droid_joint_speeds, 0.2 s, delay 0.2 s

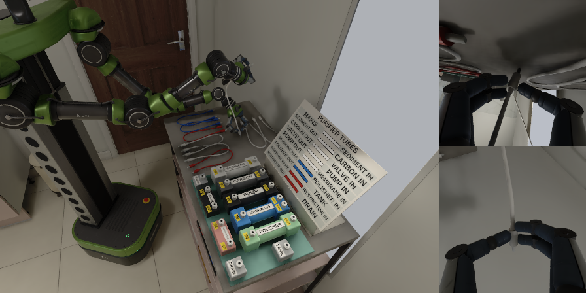R joints -29 69 54 14 -72 -76, 760 298 1249, 16 96 -22, -67 27 69, 5, tips 0 -11 126, 12 11 131, -12 12 131. L joints 20 29 75 35 -55 -153, 747 293 880, 38 -70 -60, 84 53 -9, 15, tips 0 16 129, 12 -15 130, -12 -16 131. Torso joints 549. Base. Camera 870 -717 1757, -16 70 -70, 97 23 1

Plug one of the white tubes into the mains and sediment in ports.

[0.00, 0.00, 0.00, 0.00, 0.00, 0.00, 1.00, 0.000, 0.000, 0.000, 0.000, 0.000, 0.000, 0.000, 0.000, 0.000, 0.00, 0.00, 0.00, 0.00, 0.00, 0.00, 0.95, 0.000, 0.015, 0.001, 0.000, -0.016, 0.001, 0.000, 0.015, 0.000, 0.000, 0.000, 0.000, 0.00]
